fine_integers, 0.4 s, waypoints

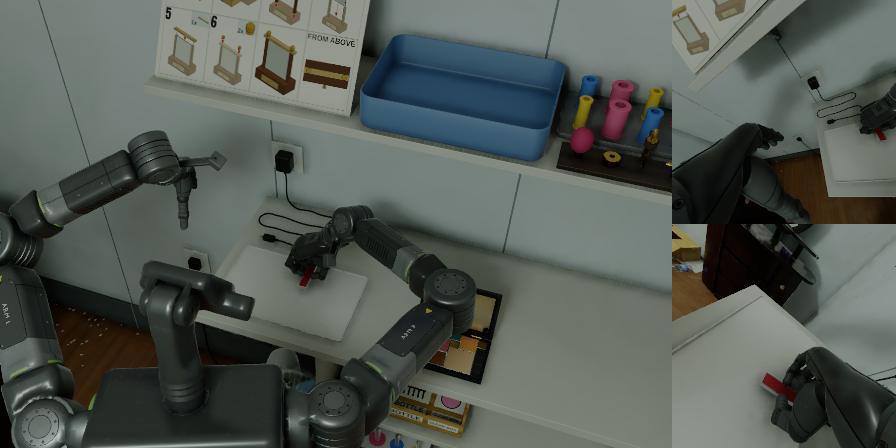R 582 -177 12, 0 0 -100, 36 93 0, 6, tips 18 32 107, 18 61 108, 6 45 63, -10 43 56, -22 42 51. L 503 48 322, 0 0 -100, -100 0 0, 96, tips 15 12 123, 21 -106 124, 4 -106 125, -13 -107 122, -28 -104 102. Camera -554 -212 1255, 73 -2 -69, -3 -100 -1
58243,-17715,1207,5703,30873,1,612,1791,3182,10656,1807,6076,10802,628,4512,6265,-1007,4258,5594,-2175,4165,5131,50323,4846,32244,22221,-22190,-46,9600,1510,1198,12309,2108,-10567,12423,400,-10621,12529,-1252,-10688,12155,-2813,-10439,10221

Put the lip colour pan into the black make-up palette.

53563,-22328,3689,5692,30814,284,0,1795,3722,10387,1918,5463,10537,629,4459,6237,-1013,4323,5561,-2136,4163,5134,50259,4846,32295,22222,-22195,-20,9600,1510,1198,12309,2107,-10567,12423,400,-10621,12529,-1252,-10688,12155,-2813,-10439,10221
